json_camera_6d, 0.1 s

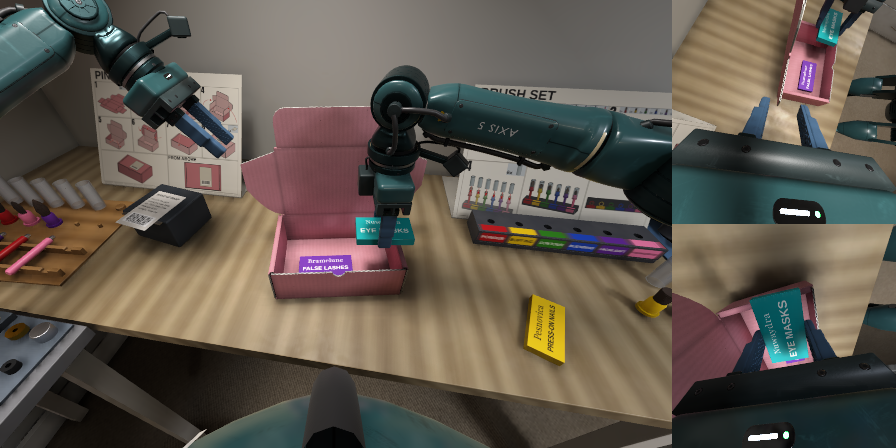R 79 6 462, 1 74 67, 0 67 -74, 54. L -192 -136 451, 61 58 54, 4 66 -75, 40. Base. Head 0 42. Camera 1217, 0 -74 -67
{"right": {"position": [0.079, 0.006, 0.462], "rotation": [1.000, -0.007, -0.006, 0.000, 0.667, -0.745], "gripper": 0.054}, "left": {"position": [-0.192, -0.136, 0.451], "rotation": [0.788, -0.485, -0.379, 0.041, 0.656, -0.754], "gripper": 0.040}, "base": [0.000, 0.000, 0.000], "head": [-0.006, 0.733]}

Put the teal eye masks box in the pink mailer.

{"right": {"position": [0.030, 0.009, 0.469], "rotation": [1.000, -0.018, 0.020, 0.027, 0.667, -0.744], "gripper": 0.044}, "left": {"position": [-0.192, -0.136, 0.450], "rotation": [0.788, -0.485, -0.379, 0.041, 0.656, -0.753], "gripper": 0.040}, "base": [0.000, 0.000, 0.000], "head": [-0.005, 0.732]}
